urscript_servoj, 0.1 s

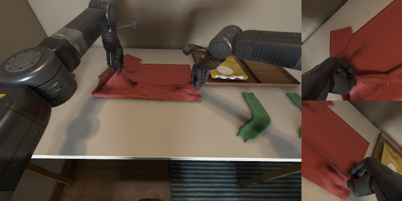R joints -55 143 63 85 93 -62 48, 620 -178 827, -27 0 -96, 96 0 -27, 0, tips 16 43 122, 21 57 125, 4 54 124, -12 52 122, -27 53 110. L joints 110 3 -86 19 84 -90 16, 696 166 851, -50 0 -87, -87 0 50, 0, tips 18 -45 122, 23 -57 126, 4 -51 123, -12 -49 122, -27 -51 109. Torso joints 139. Base. Head 0 36. Camera 201 28 1211, 65 -2 -76, 0 -100 2
servoj([-0.9655, 2.5019, 1.0989, 1.4857, 1.6276, -1.0786, 0.8385]) # right
rq_move(255) # right
set_thumb([0.016, 0.043, 0.122]) # right
set_index([0.021, 0.057, 0.125]) # right
set_middle([0.004, 0.054, 0.124]) # right
set_ring([-0.012, 0.052, 0.122]) # right
set_little([-0.027, 0.053, 0.110]) # right
servoj([1.9118, 0.0484, -1.4970, 0.3251, 1.4735, -1.5768, 0.2706]) # left
rq_move(255) # left
set_thumb([0.018, -0.045, 0.122]) # left
set_index([0.023, -0.057, 0.126]) # left
set_middle([0.004, -0.051, 0.123]) # left
set_ring([-0.012, -0.049, 0.122]) # left
set_little([-0.027, -0.051, 0.109]) # left
set_torso([0.139])
set_base([0.000, 0.000, 0.0000])
set_head([-0.0021, 0.6207])

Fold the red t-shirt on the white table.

servoj([-0.9706, 2.5068, 1.0961, 1.4795, 1.6193, -1.0685, 0.8417]) # right
set_thumb([0.017, 0.053, 0.118]) # right
set_index([0.020, 0.049, 0.123]) # right
set_middle([0.004, 0.052, 0.124]) # right
set_ring([-0.012, 0.053, 0.122]) # right
servoj([1.9042, 0.0462, -1.4970, 0.3190, 1.4677, -1.5526, 0.2671]) # left
set_thumb([0.021, -0.077, 0.102]) # left
set_index([0.019, -0.033, 0.115]) # left
set_middle([0.005, -0.044, 0.120]) # left
set_ring([-0.012, -0.050, 0.122]) # left
set_little([-0.027, -0.052, 0.109]) # left
set_base([0.000, 0.000, 0.0001])
